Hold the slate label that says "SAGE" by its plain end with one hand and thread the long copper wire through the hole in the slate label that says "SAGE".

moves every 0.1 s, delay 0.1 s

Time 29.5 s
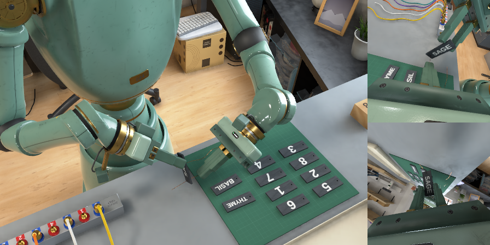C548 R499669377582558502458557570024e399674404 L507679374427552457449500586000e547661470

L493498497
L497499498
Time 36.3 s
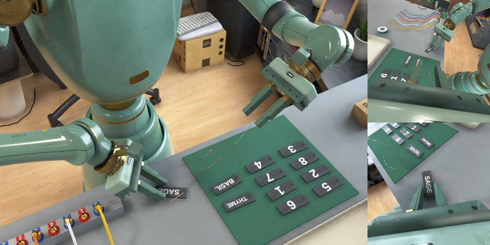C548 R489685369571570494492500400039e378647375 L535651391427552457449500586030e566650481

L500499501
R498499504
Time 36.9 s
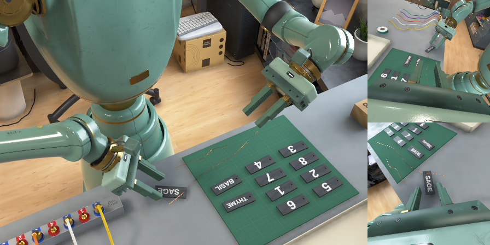C548 R487679370571571494491500400040e375643373 L535651391427552457449500586030e566650481

R485461501
R486465501
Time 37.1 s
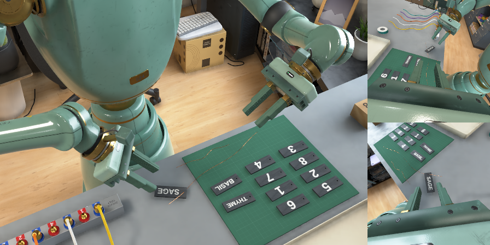C548 R484671371570571494491500400040e372638371 L535651391427552457449500586030e566650481

R489473501
R493483501
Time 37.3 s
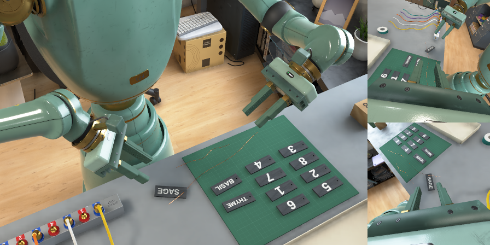C548 R480663371570571494492500400040e370633370 L535651391427552457449500586030e566650481

R496492500
hold
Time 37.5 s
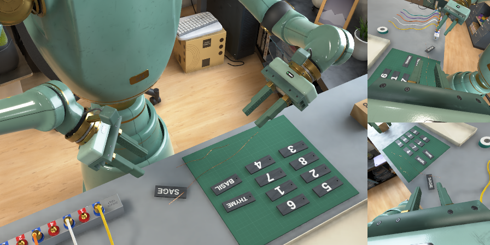C548 R479661371570571494492500400040e369632370 L535651391427552457449500586030e566650481

hold
hold
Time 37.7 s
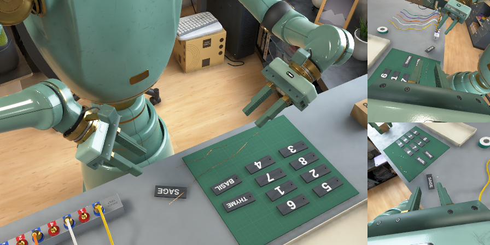C548 R479661371570571494492500400040e369632370 L535651391427552457449500586030e566650481

hold
hold
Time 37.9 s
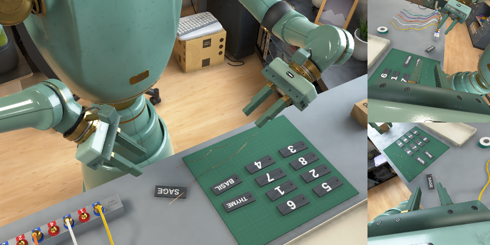C548 R479661371570571494492500400040e369632370 L535651391427552457449500586030e566650481

hold
hold
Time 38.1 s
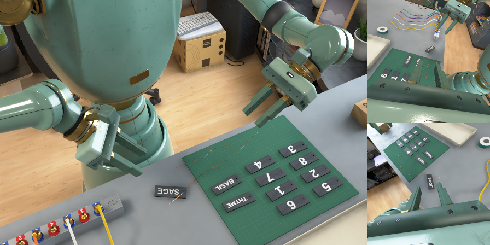C548 R479661371570571494492500400040e369632370 L535651391427552457449500586030e566650481

hold
hold
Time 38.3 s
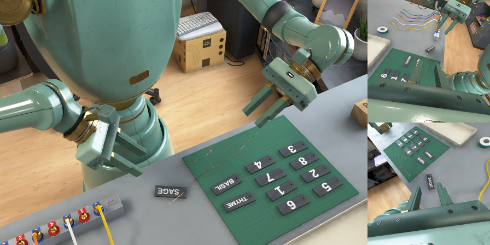C548 R479661371570571494492500400040e369632370 L535651391427552457449500586030e566650481

done
